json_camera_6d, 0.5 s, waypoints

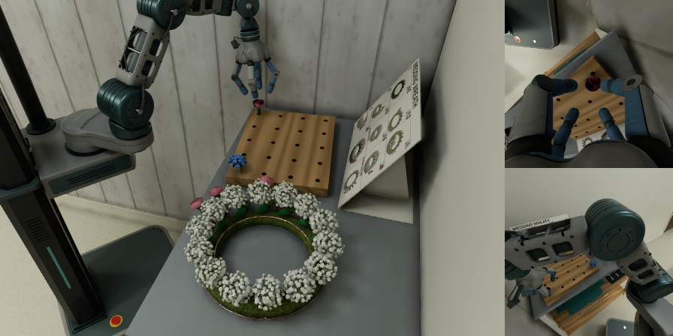R 15 -258 1328, 13 86 49, 98 -3 -20, 61, tips 0 -40 157, 40 0 157, 0 40 158, -40 0 157. Base. Camera 796, -2 -76 -65
{"arm": {"position": [0.015, -0.258, 1.328], "rotation": [0.159, -0.504, 0.849, 0.979, -0.031, -0.202], "gripper": 0.061, "thumb": [0.000, -0.040, 0.157], "index": [0.040, 0.000, 0.157], "middle": [0.000, 0.040, 0.158], "ring": [-0.040, 0.000, 0.157]}, "base": [0.000, 0.000, 0.000]}

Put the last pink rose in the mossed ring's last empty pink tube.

{"arm": {"position": [0.016, -0.257, 1.344], "rotation": [0.087, -0.545, 0.834, 0.987, -0.064, -0.145], "gripper": 0.061, "thumb": [0.000, -0.040, 0.157], "index": [0.041, 0.000, 0.157], "middle": [0.000, 0.040, 0.157], "ring": [-0.040, 0.000, 0.157]}, "base": [0.000, 0.000, 0.001]}
